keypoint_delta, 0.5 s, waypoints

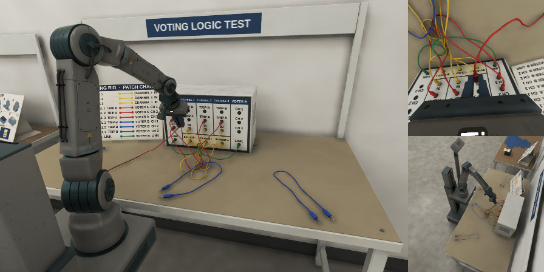R -119 378 1050, 16 86 48, -94 -1 33, 10. Base. Camera 544, -2 39 92, 100 4 0

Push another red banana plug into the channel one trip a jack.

R517507535484500507502500498 B500500500
